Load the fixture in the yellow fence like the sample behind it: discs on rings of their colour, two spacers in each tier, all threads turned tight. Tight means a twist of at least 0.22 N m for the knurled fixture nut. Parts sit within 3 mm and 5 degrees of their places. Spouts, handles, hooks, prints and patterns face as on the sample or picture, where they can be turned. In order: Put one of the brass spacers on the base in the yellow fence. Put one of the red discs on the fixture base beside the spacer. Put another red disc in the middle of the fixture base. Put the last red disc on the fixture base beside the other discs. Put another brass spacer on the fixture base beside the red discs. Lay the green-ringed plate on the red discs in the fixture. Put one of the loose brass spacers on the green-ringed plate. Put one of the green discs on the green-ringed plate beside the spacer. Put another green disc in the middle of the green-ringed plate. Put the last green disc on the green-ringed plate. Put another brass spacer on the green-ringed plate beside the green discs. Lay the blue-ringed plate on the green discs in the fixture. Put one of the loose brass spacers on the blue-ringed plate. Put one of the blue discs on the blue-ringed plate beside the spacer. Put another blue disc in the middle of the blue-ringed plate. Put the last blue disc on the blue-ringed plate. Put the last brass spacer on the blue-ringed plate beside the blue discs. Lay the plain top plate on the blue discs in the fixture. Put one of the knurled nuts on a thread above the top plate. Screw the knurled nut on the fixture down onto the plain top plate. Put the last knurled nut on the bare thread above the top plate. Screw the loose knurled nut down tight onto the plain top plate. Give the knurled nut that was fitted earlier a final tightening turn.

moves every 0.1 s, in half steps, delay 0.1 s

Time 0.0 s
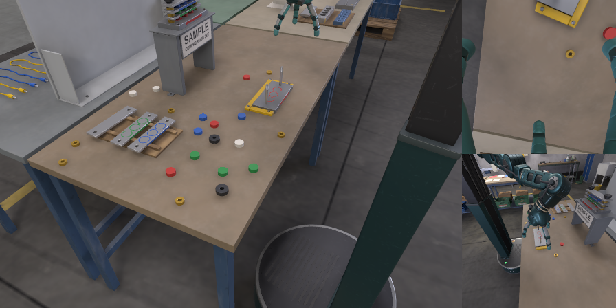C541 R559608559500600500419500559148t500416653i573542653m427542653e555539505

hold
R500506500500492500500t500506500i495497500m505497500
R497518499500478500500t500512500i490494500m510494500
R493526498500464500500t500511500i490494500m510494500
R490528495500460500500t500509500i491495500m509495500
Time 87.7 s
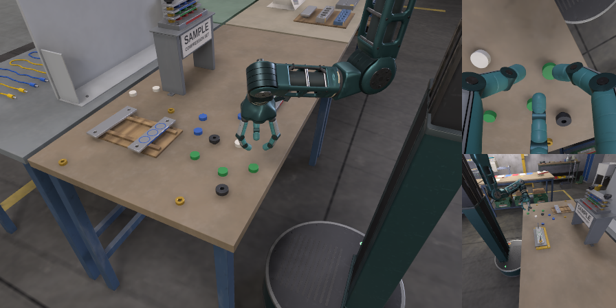C541 R515642426501600501500501400036t500474653i523513653m477513653e578587426

R495524487
R499510496
hold
hold
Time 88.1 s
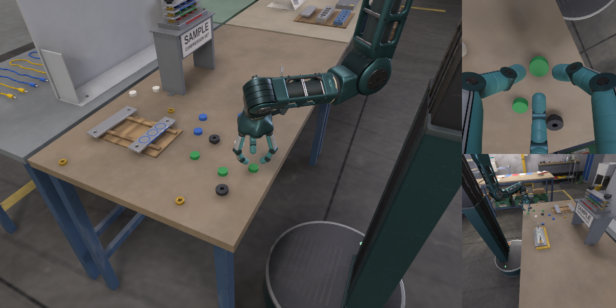C541 R513647421500600500503500400036t500474653i523513653m477513653e576587425

R500512500
R503524501
R503534501
R501538502t500503500i497498500m503498500
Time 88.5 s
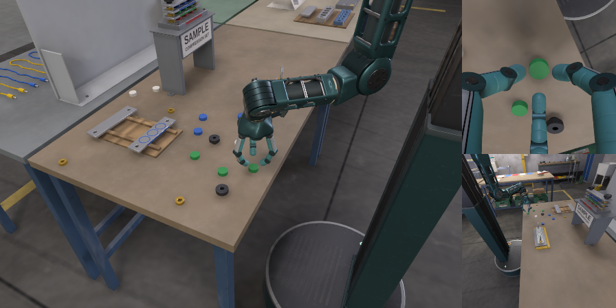C541 R513650421500600500503500400036t500474653i523513653m477513653e576587425

R500532500t500505500i495497500m505497500
R500522500t500505500m505497500
R500510500t500505500i495497500m506497500
R500504500t500505500i495497500m506497500
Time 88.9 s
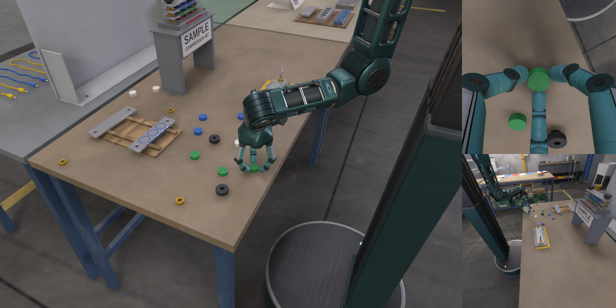C541 R513656422500600500503500400028t500478653i519511653m481511653e575587425

Rt500503499i496498498m504498498
Rt500505497i492495495m508495495
R500498500
R500478500t500505497
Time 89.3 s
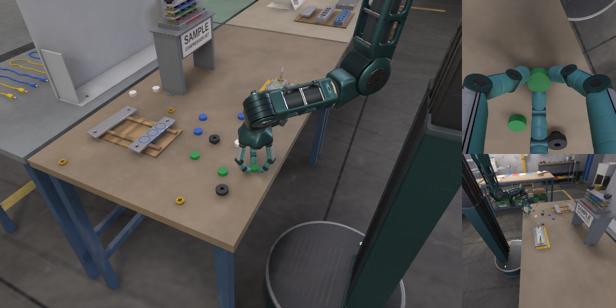C541 R513656422500600500503500400025t500479653i518510653m482510653e575587425

R500454500i493496497m507496497
R500432500
R501420504
R505428519500506500500
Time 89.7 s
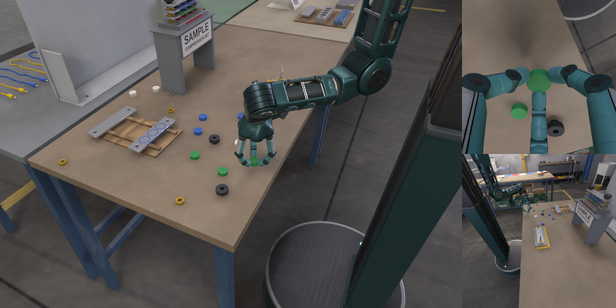C541 R513648421500600500503500400024t500479652i518510652m483510652e576587425

R510444539500512500500
R518460570502522499500
R524468593501530497500
R530476608499536498500
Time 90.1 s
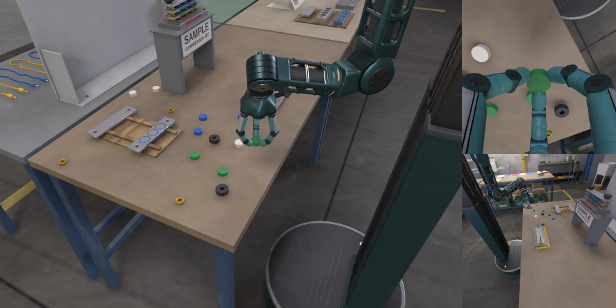C541 R515636429499600500494500400024t500479652i518510652m483510653e578587426

R531480612500536500500
R530484615502536499500
R530486615502536499500
R528488615503536501500
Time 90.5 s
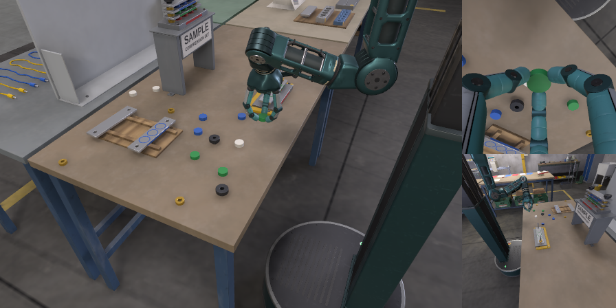C541 R522631452500600499469499405024t500479652i518510652m483510653e580586425

R530492615502536499500
R531494617504536499500
R531494617504538499500
R528494615502538499500
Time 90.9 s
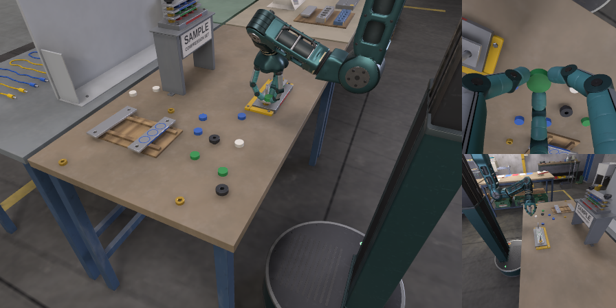C541 R528629475500600499446499416024t500479652i518510652m483510653e573586427

R529496617502536499500
R529498617502536499500
R531498617502536499500
R528500615502536499500
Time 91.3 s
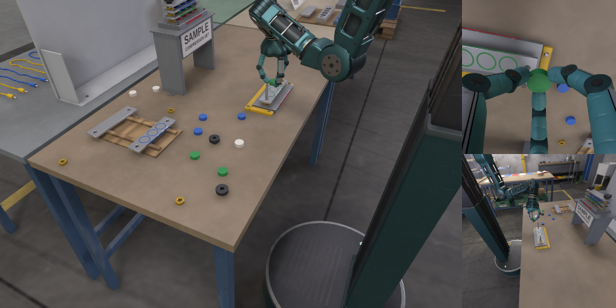C541 R534628499500600499426499433024t500479652i518510652m483510653e564584439

R529502613502536499500
R526506604502534499500
R522514588502528499500
R514534555502518499500
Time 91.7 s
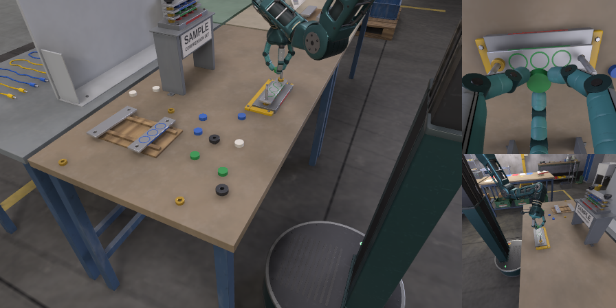C541 R540629522500600499412499453024t500479652i518510652m483510653e558578457

R506554523
R501560504
R499550498
R499530498
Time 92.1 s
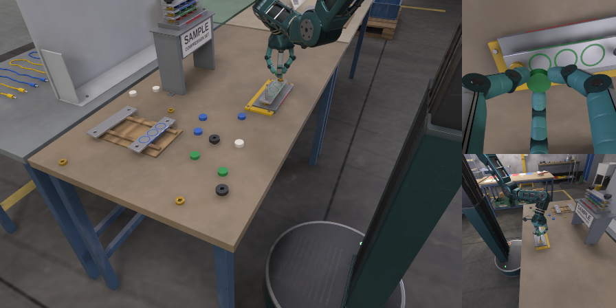C541 R542638529500600499408500460024t500479652i518510652m483510653e556574464

hold
hold
hold
R501504497
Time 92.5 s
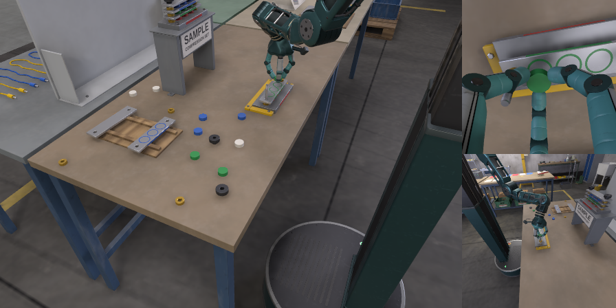C541 R542642529500600500408500460024t500479652i518510652m483510653e556574464

R500508496
R500516496
R501518497
R500516500
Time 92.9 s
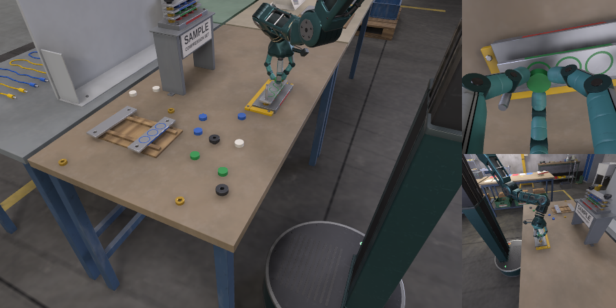C541 R542644528500600500408500460024t500479652i518510652m483510653e556574464

R501510502t500504499i495496498m505496498
R500506500t500501499i498499499m502499499
R500502500500498500500t500499500i501500500m499500500
Rt500499500i501501500m499501500
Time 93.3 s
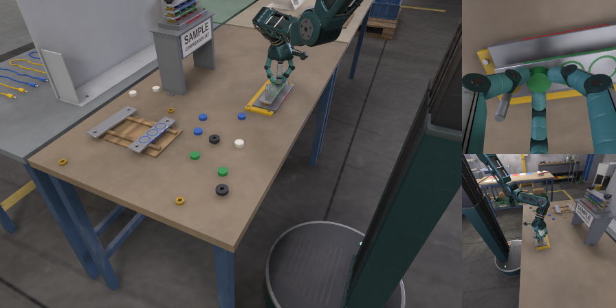C541 R542646529500600500408500460025t500479652i518510652m482510653e556574464

Rt500498500i502501500m498501500
Rt500497500i502501500m498501500
Rt500497500i502501500m498501500
Ri503501500m497502500
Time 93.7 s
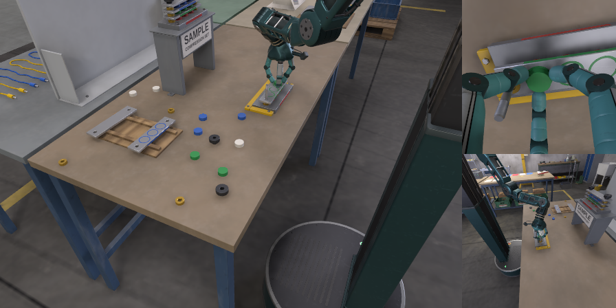C541 R542646529500600500409500459030t500477652i520511653m480511653e556574464

R500496500
R500478500
R499458498t500499501i501501500
R496448495
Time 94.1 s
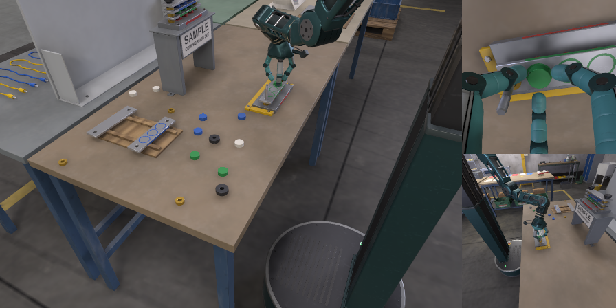C541 R542644529500600500409500459035t500475652i522513653m477513653e556574464

R485450488500498500500t500499500
R460462472500490500500
R435478452500484500500
R420490434499480498500
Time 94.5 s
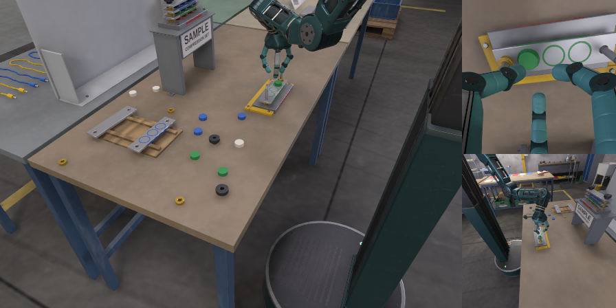C541 R537635525500600500410500456036t500474652i523513653m477513653e556576461

R413494428500478500500
R414496423498478501500
R415496421498478501500
R418498417498476501500
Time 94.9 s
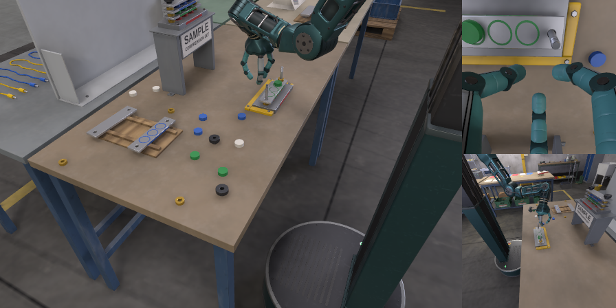C541 R519633510500600500418501443036t500473652i523513653m477513653e551578453

R420500417498474501500
R423500413498474501500
R425500413500476500500
R428502409500476500500
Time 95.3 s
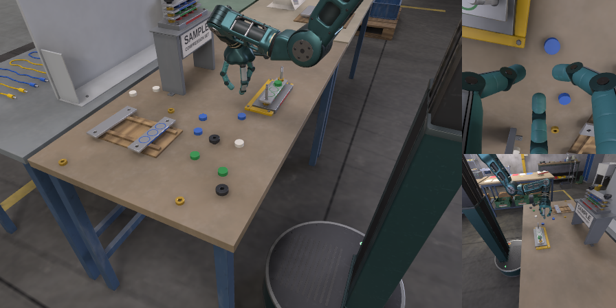C541 R503633492501600500430501429036t500473652i523513653m477513653e546579445

R430502409499476503500
R435502405499474503500
R437502404498476501500
R440504401498476501500
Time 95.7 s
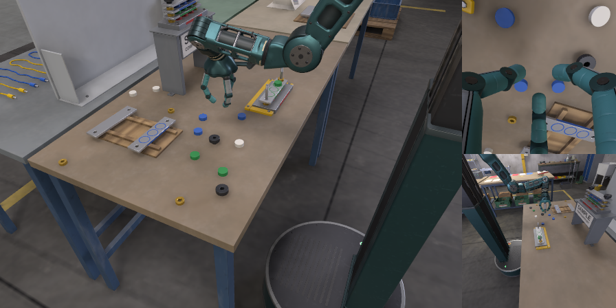C541 R489634473500600501444501417036t500473652i523513653m477513653e542578438

R442504400498476501500
R445506399500476500500
R448506400500478500500
R453510402498478501500
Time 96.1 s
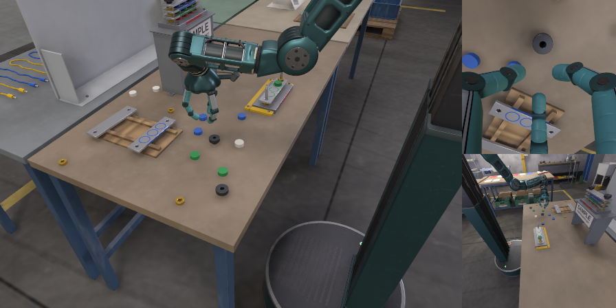C541 R477635452501600501458501409036t500473652i523513653m477513653e536576430

R462516414498482501500
R476530441498488501500
R489544470498494501500
R497552491
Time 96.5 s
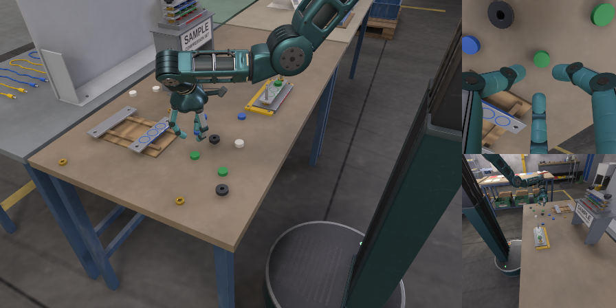C541 R470639437501600500469501405036t500473652i523513653m477513653e530573423

R499546498
R501528502
hold
hold
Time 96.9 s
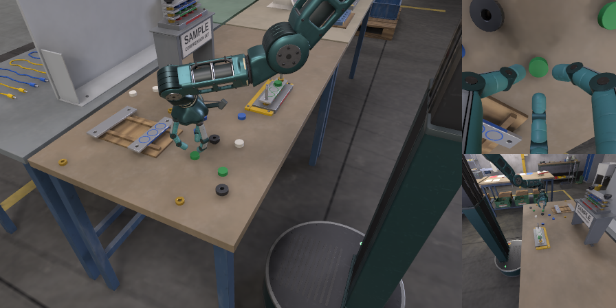C541 R470647436500600500469500405036t500473652i523513653m477513653e528571423

R500500500
hold
hold
R500520500
R501540502t500502500i497498500m503498500
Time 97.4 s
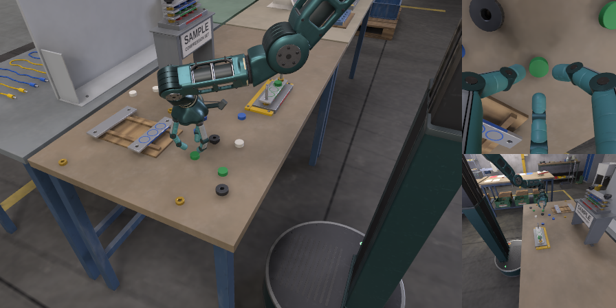C541 R470647436500600500469500405036t500473652i523513653m477513653e527571423

R501548502t500505500i495497500m505497500
R498538501
R500522500t500505500i495497500m505497500
Rt500505500i498499500m501499500
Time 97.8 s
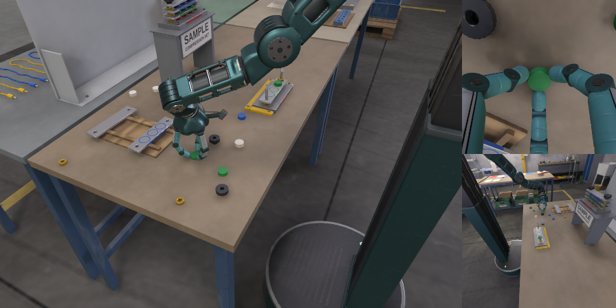C541 R470656436500600500469500405028t500478652i519511653m481511653e523567423

Rt500502500i500500499
Rt500502498i495497497m506497497
R500498500t500504497i491495496m510494495
R500482500t500503499i494496498m507496497
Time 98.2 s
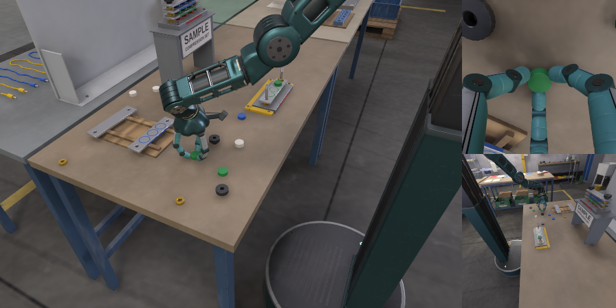C541 R470656436500600500469500405025t500479652i519511652m482510653e522567423

R500462504t500503499
R505446526500504500500
R510442550500510500500i494497497
R518448577500518500500
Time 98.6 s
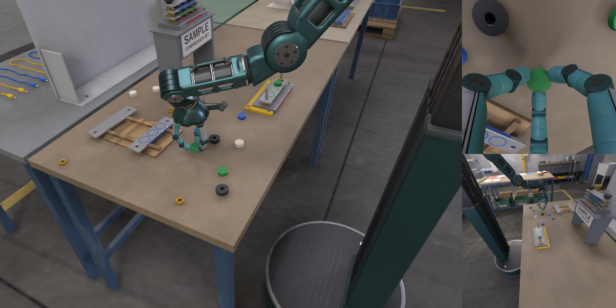C541 R470648440500600500467500405025t500479652i518510653m482510653e527571424

R524458593500522500500t500504498i493496497m507496497
R531468600500522500500
R536474602502522499500
R541480600502522499500m508496497
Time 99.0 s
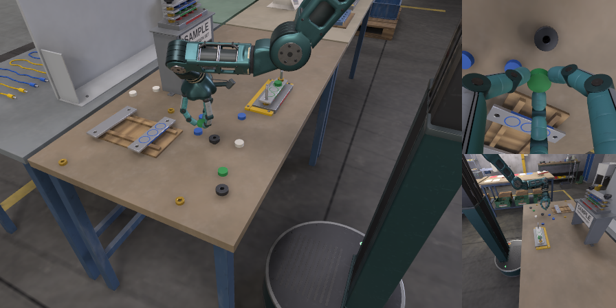C541 R476640458500600499454499411024t500480652i518510652m482510653e532574431

R548482600502524499500
R555486597500524500500
R558488594500524500500
R563490590500524500500t500503499i495497498m506497497
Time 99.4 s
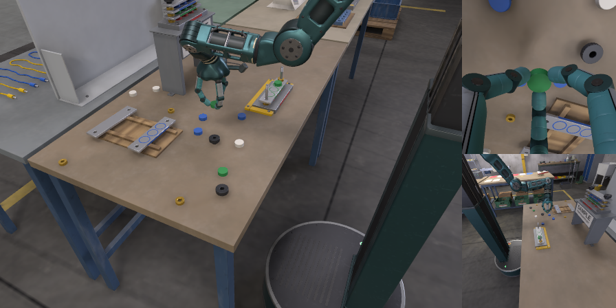C541 R486636479500600500440499420024t500480652i518510652m482510653e536575440

R566490586502524499500
R573492582501524497500
R578494578501524497500m506497498
R581496574502524499500
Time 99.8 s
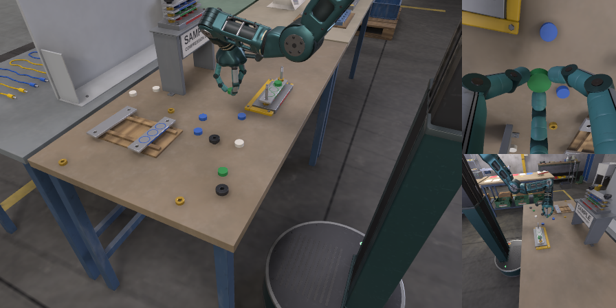C541 R500635496500600500427500432025t500479652i518510652m482510652e541576447

R586498570500524500500
R590500565500524500500
R593500559502524499500
R595504554502524499500
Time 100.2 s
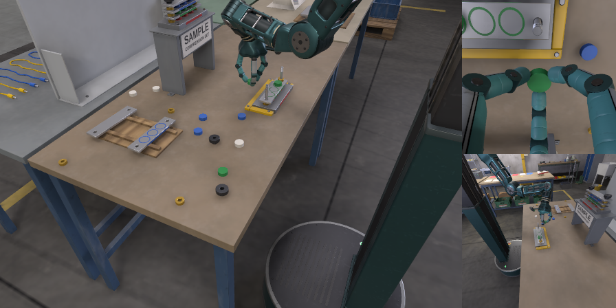C541 R518634510500600499416499446025t500479652i518510652m482510653e548577453

R592506547502524499500
R575514536500518500500
R553522523499512498500i494497498m507496497
R528532511501506497500
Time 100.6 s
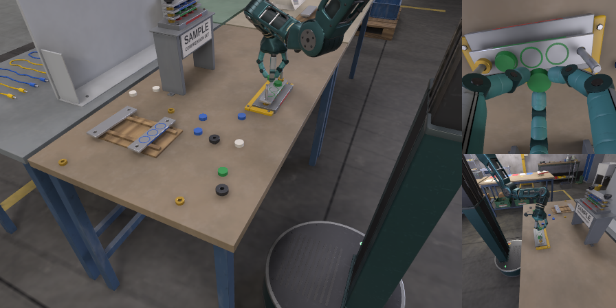C541 R535636519499600499409499458025t500479652i518510652m482510653e555578457

R510536505
R500526500m506497497
hold
hold
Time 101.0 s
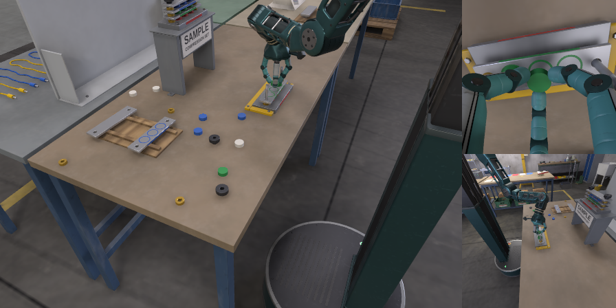C541 R538642520500600500408500460025t500479652i518510653m482510653e556578457

hold
R499504498
R499508496
R499516498
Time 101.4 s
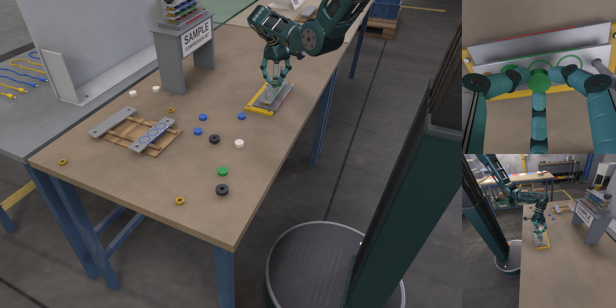C541 R538643520500600500408500460025t500479652i518510653m482510653e556578457

R500520500
R500516500
R500510500t500502499i496498498m504498498
Rt500501500i499499500m502499500
